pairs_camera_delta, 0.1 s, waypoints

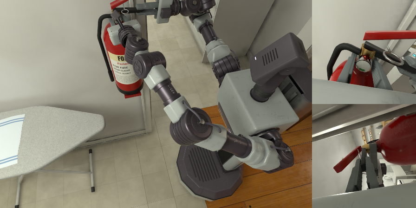R -78 -351 744, -94 20 -28, -13 53 84, 11. L -155 -336 769, -40 -73 55, 91 -37 18, 37. Camera 1863, 0 -51 -86

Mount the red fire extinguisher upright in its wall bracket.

R: position x=+4 y=-2 z=+1 rotation rx=-0.2 ry=-2.1 rz=+2.0 grip=-11 | L: position x=+4 y=+2 z=-4 rotation rx=+0.4 ry=-1.4 rz=+1.5 grip=-36
